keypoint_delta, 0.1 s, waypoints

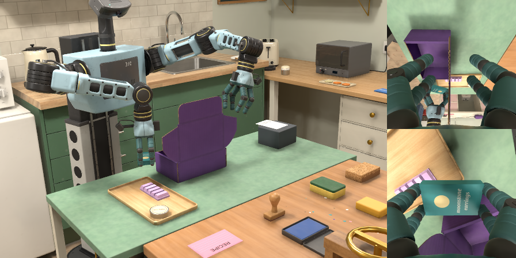R -183 554 1403, 0 100 0, -14 0 99, 79, tips 19 -47 131, 19 48 131, -19 48 131, -19 -47 131. L 134 433 1547, -27 94 -20, 59 0 -80, 50, tips 19 33 131, 19 -33 131, -19 -33 131, -19 33 131. Base. Camera 653, -1 31 95, 100 4 0

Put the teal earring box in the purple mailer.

R533492542472500517525499487t500511500i500483500m500483500r500517500 L501499500502501495497501502t500500500i500501500m500501500r500500500 B501500500
